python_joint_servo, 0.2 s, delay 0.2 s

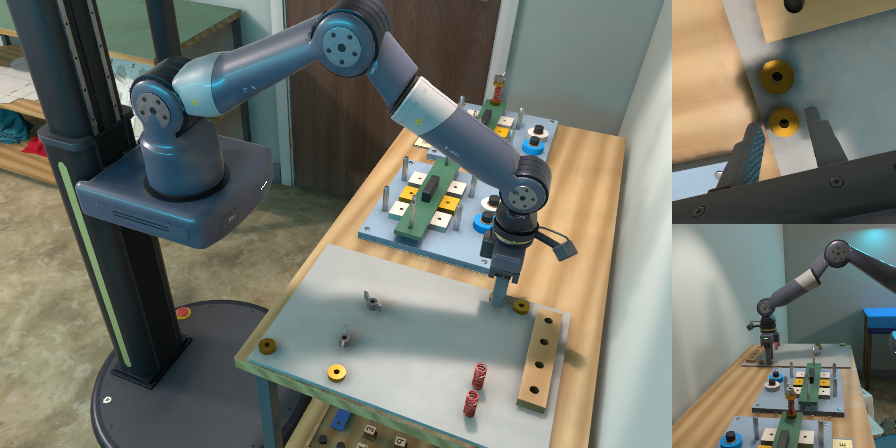R joints -3 70 49 0 61 0, 673 29 811, 0 0 -100, 4 -100 0, 40. Torso joints 516. Base. Camera 697 -754 1531, -31 72 -62, 92 40 1
arm.servo_j([-0.047, 1.219, 0.856, 0.001, 1.061, 0.005])
arm.gripper.move(0.040)
torso.move(0.516)
base.move(0.000, 0.000, 0.000)

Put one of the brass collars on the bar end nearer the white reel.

arm.servo_j([-0.047, 1.236, 0.854, 0.001, 1.046, 0.005])
